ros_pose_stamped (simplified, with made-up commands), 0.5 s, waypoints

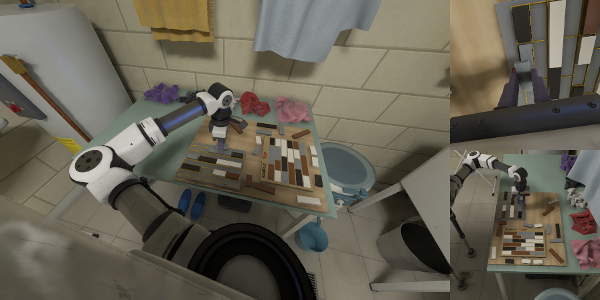R 655 175 852, 1 0 -100, -98 -18 -1, 22. Base. Camera 244 24 1320, 62 20 -76, 31 -95 0
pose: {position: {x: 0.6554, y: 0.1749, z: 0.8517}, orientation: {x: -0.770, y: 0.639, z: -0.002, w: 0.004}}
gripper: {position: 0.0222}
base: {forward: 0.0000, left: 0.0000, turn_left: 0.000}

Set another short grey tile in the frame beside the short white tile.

pose: {position: {x: 0.5492, y: 0.1981, z: 0.8409}, orientation: {x: -0.738, y: 0.675, z: 0.000, w: 0.000}}
gripper: {position: 0.0002}
base: {forward: -0.0001, left: -0.0001, turn_left: 0.000}
